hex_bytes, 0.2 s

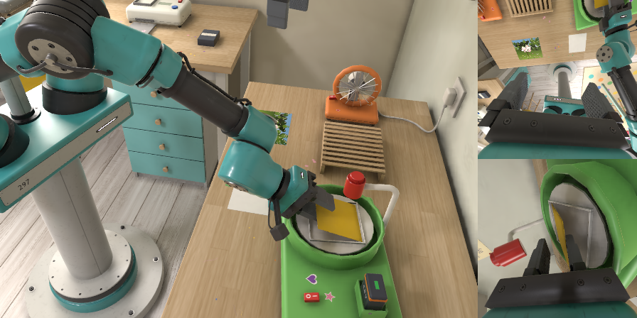R 176 601 536, 86 51 -6, -51 86 3, 30. L 100 287 764, 0 100 0, -49 0 -87, 94. Camera 706, 1 66 75, 100 -1 0

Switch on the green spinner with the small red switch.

8098837D87707F680EAE4800800800800800800000
